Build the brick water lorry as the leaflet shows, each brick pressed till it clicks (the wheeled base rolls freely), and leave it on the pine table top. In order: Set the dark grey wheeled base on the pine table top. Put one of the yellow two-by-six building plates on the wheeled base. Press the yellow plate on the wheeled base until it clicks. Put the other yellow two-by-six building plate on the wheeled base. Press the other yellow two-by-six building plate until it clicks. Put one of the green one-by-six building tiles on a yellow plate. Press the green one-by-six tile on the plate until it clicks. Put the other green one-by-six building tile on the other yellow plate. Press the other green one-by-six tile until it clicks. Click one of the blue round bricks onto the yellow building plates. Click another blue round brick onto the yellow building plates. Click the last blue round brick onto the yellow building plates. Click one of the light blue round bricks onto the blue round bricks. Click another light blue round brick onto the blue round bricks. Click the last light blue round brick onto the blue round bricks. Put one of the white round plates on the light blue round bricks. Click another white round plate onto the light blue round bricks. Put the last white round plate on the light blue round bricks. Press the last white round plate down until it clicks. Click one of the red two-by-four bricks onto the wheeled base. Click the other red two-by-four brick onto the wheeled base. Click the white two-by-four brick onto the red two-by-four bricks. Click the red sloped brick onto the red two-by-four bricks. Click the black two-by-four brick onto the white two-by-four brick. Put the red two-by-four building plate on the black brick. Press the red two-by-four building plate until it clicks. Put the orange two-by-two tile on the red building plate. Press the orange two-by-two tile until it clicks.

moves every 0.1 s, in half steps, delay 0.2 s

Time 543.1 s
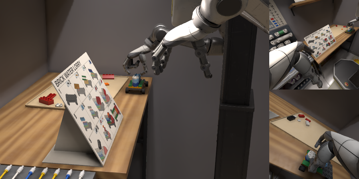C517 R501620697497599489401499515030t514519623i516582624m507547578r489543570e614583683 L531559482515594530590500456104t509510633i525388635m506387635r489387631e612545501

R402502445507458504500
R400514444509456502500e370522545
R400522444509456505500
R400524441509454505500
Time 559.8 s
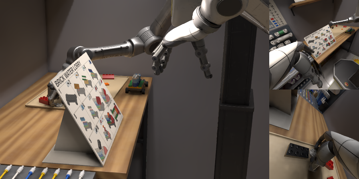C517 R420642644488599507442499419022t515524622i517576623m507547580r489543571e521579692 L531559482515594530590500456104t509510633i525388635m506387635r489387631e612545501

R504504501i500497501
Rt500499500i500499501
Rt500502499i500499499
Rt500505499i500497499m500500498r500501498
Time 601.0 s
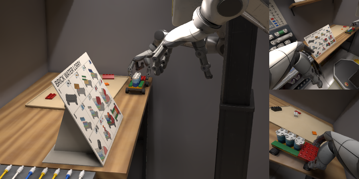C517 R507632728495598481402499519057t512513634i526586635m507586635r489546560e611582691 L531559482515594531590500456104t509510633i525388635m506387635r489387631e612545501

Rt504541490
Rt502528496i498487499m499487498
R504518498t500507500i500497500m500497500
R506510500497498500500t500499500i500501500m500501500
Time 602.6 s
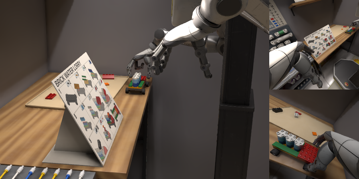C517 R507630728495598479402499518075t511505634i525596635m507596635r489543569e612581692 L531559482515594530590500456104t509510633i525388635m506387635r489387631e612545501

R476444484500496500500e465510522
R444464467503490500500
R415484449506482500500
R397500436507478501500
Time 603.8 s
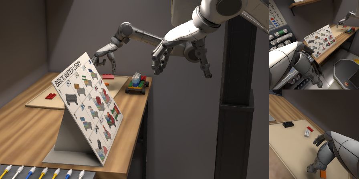C517 R460621699500600491401499484083t511501634i525601635m507601635r489543571e571590697 L531559482515594530590500456104t509510633i525388635m506387635r489387631e612545501

R395522434507478504500
R403524438506478502500
R426528451506484502500
R454532470503492503500
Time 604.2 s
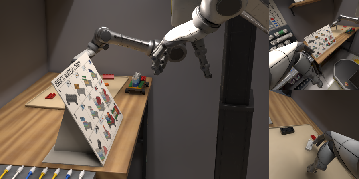C517 R436626684501600497406500467083t511501634i525601635m507601635r489543571e547588695 L531559482515594530590500456104t509510633i525388635m506387635r489387631e612545501

R482524487500496503500
R498510499
hold
hold
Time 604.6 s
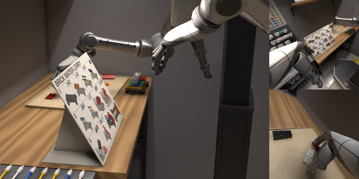C517 R424632676501600500409501459083t511501634i525601635m507601635r489543571e535585692 L531559482515594530590500456104t509510633i525388635m506387635r489387631e612545501

hold
R503502500
hold
hold
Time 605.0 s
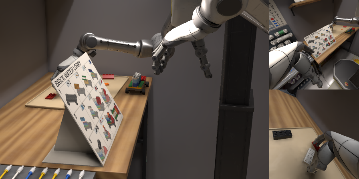C517 R424632676500600500409500459083t511501634i525601635m507601635r489543571e535586692 L531559482515594530590500456104t509510633i525388635m506387635r489387631e612545501

hold
hold
R503514503t500502500i500497500m500498500
R505526504t501505500i500494500m500495500
R506530502i500494500m500495500
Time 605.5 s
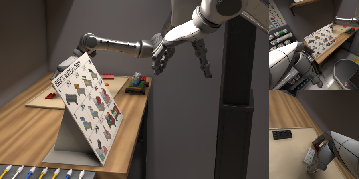C517 R424632676500600500409500459083t511501634i525601635m507601635r489543571e535586692 L531559482515594530590500456104t509510633i525388635m506387635r489387631e612545501

R504526501t501505500i500494500m500495500
R503520500t501505500i500494500m500495500
R503510500t501505500i500494500m500495500
R503504500t501505500i500494500m500495500
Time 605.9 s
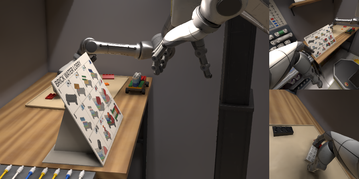C517 R424638677500600500409500459071t511507634i525593635m507595635r489543571e536586691 L531559482515594530590500456104t509510633i525388635m506387635r489387631e612545501

Rt501505500i500495500m500495500
Rt500501500i500499500m500495500
Rm500495500
Rt500507500i500497500m500498500
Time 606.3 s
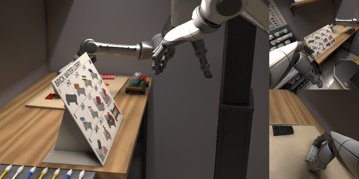C517 R424639677500600500409500459061t512511634i526588635m507589635r489543571e536586691 L531559482515594530590500456104t509510633i525388635m506387635r489387631e612545501

Rt502523498i499490500m500492499r500501498
Rt503537493i499483498m500486496r500500497
Rt503540491i498480497m500482495r500500497
Rt503540490i498478496m499480495r500500497
Rt503539490r500500497
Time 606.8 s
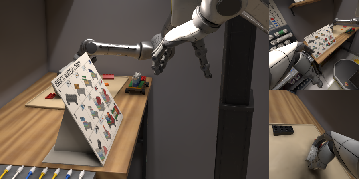C517 R424639677500600500409500459058t513514634i526587635m507588635r489544569e536586691 L531559482515594530590500456104t509510633i525388635m506387635r489387631e612545501

Rt503539490m499480495r500500497
Rt503539490r500501497
R504488501t503539490r500501497
R504466501500502500500t503539490r500501497
R520448510500506500500t503539490r500501497e496498499
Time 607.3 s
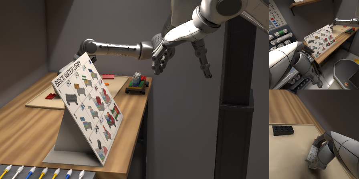C517 R424639677500600500409500459057t513514634i525587635m507587635r489544565e536586691 L531559482515594530590500456104t509510633i525388635m506387635r489387631e612545501

R548440527500514500500t503539490
R579448540500520500500t503539490r500501498
R598462552500522500500t503539490r500501499
R609474558500522500500t503539490
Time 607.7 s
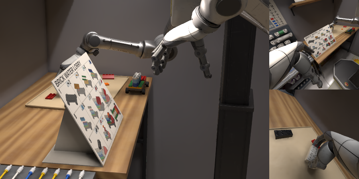C517 R429629679500600500407500464057t513514634i525587635m507587635r489545561e541587691 L531559482515594530590500456104t509510633i525388635m506387635r489387631e612545501

R612478561498522499500t503539490
R612480561498522499500t503539490
R611480558500522497500t503539490
R611480558500522497500t503539490e578498496
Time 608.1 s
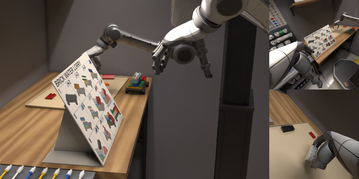C517 R451621691499600500402499480057t513514634i525587635m507587635r489546560e562591694 L531559482515594530590500456104t509510633i525388635m506387635r489387631e612545501

R613480559498522499500t503539490
R612482561500522500500t503539490
R612488561501522498500t503539490
R612496561500522497500t503539490
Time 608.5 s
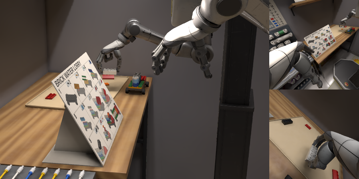C517 R474616703499600499400499496057t513514634i525587635m507587635r489546560e585590693 L531559482515594530590500456104t509510633i525388635m506387635r489387631e612545501

R609500558498522499500t503539490
R592506549500518500500t503539490
R567516535501512498500t503539490
R540516522t503539490
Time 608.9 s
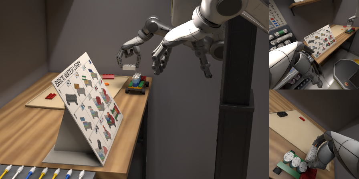C517 R497614715499600499401499513057t513514634i525587635m507587635r489546560e606584690 L531559482515594530590500456104t509510633i525388635m506387635r489387631e612545501

R516510509t502539490
Rt502539490
Rt502539490
Rt502539490
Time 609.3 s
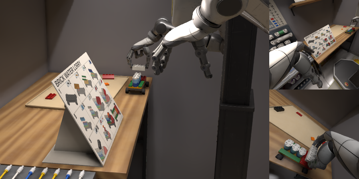C517 R506616720499600500402499518057t513514634i525587635m507587635r489546560e614581688 L531559482515594530590500456104t509510633i525388635m506387635r489387631e612545501

Rt502539490
Rt502539490
Rt502539490
Rt502539490
Rt502539490
Rt502539490
Rt502539490
Rt502539490
Rt502539490
R503504503t502539490
Rt502539489
Rt502539489
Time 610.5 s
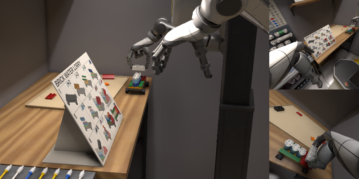C517 R506616720500600500402500518057t513514634i525587635m507587635r489546560e614581688 L531559482515594530590500456104t509510633i525388635m506387635r489387631e612545501

Rt502539490
Rt502539490
R503506500t502539490
R503516500497500500500t502540490
R504528501496500499500t502540490i499479496e474514499
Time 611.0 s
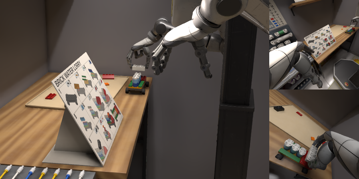C517 R506616720500600500402500518057t513514634i525587635m507587635r489546560e614581688 L531559482515594530590500456104t509510633i525388635m506387635r489387631e612545501

R503534503497500497500t502540490e474514496
R502534501t502540490e477512496
R501526498t502540490e480510498
R503518497t502540490
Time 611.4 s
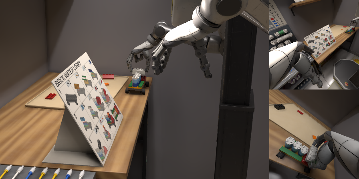C517 R506621720501600498402501518057t513514634i526587635m507587635r489546560e613582687 L531559482515594530590500456104t509510633i525388635m506387635r489387631e612545501

R504512498t502540490
R503510500t502540490
R503508500t502540490
R503506500t502540490
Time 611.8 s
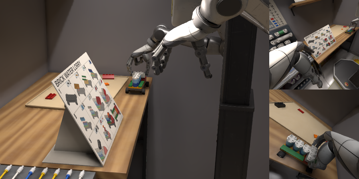C517 R506625720501600498402501518057t513514634i526587635m507587635r489546560e613582685 L531559482515594530590500456104t509510633i525388635m506387635r489387631e612545501

Rt502540490
R502504501t502540490
Rt502540490
Rt502540490
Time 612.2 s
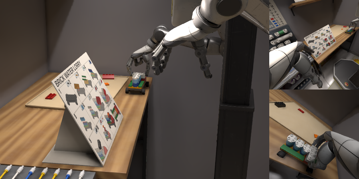C517 R506625719501600498402501518057t513514634i526587635m507587635r489546560e613583685 L531559482515594530590500456104t509510633i525388635m506387635r489387631e612545501

Rt502540490
R503506503t502540490
R503510503t502540490
R502508501t502540490
Rt502540490
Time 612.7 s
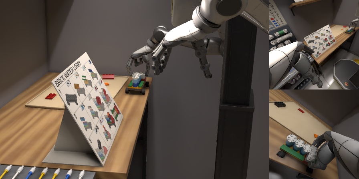C517 R506626720501600498402501518057t513514634i526587635m507587635r489546560e613583685 L531559482515594530590500456104t509510633i525388635m506387635r489387631e612545501

R504506501t502540490
R507508501t502540490
R506514500500500500500t502540490
R503522500t502539490
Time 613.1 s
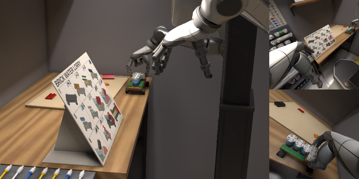C517 R506626720501600498402501518057t513514634i526587635m507587635r489546560e613583684 L531559482515594530590500456104t509510633i525388635m506387635r489387631e612545501

R504528501t502540490
R503532503t502540490
R504528501t504541490i498480497
Rt504541490m499482496
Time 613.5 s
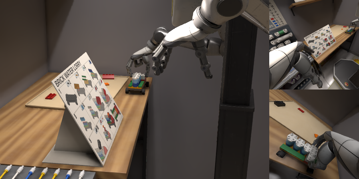C517 R506627719500600499402500518057t512513634i526586635m507587635r489546560e613583684 L531559482515594531590500456104t509510633i525388635m506387635r489387631e612545501

Rt504541490
Rt504541490
Rt503532494i498485498m500486497
R506520502t501511500i499495500m500495500
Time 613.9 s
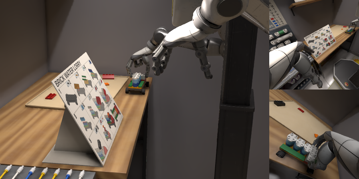C517 R506627719500600499402500518057t512513634i526586635m507586634r489546560e613583684 L531559482515594531590500456104t509510633i525388635m506387635r489387631e612545501

R506512502t500499500i500501500m500500501
R506504502m500501500
R506496500i500501500
R506494500t500500499m500500499
Rt500498500i500502500m500502500
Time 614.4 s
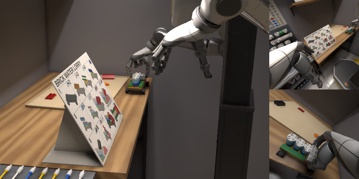C517 R506628720501600498402501518061t512510634i526588635m507588635r489546560e613583684 L531559482515594530590500456104t509510633i525388635m506387635r489387631e612545501

Rt499494500i500506500m500507500r500499503
Rt499494500i500510500m500510500r500498506
Rt500497500i500506500m500506500r500498508
Rt500501500i500501500r500498507
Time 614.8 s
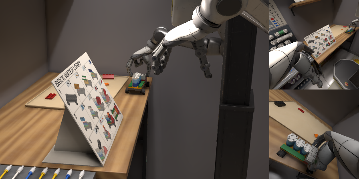C517 R506627719501600498402501518066t512508633i526590635m507590634r489546561e613583684 L531559482515594530590500456104t509510633i525388635m506387635r489387631e612545501

R502496501m500498501r500499505
R502484501
R503472503
R504462501r500500501
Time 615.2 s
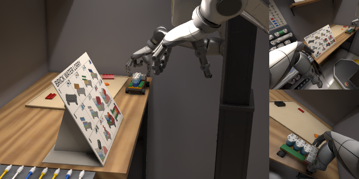C517 R506626719501600498402501518074t511506633i526595635m507596635r489543570e613583684 L531559482515594530590500456104t509510633i525388635m506387635r489387631e612545501

R503472500
R502490501
R502500501
hold
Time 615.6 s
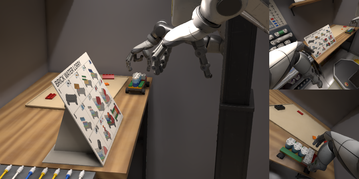C517 R506619719501600498402501518072t511506633i526595635m507595635r489543571e614582687 L531559482515594530590500456104t509510633i525388635m506387635r489387631e612545501

hold
R494494510t500497500i500504500m500504500
R479484524503496500500t499495500i500506500m500506500
R456486544507492501500
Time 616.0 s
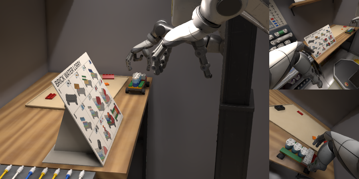C517 R506619720501600498402501518073t511506633i526595635m507595635r489543571e614582687 L531559482515594530590500456104t509510633i525388635m506387635r489387631e612545501

R436494564510488501500
R423506576511486499500e403506577
R417518579513484501500
R417530579514484502500
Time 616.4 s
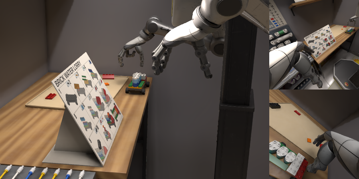C517 R495616730501600504401501511083t511502634i526601635m507601635r489543571e605582698 L531559482515594530590500456104t509510633i525388635m506387635r489387631e612545501

R420538579514486502500
R423542576514486502500
R428544573514486502500
R444544555511488502500
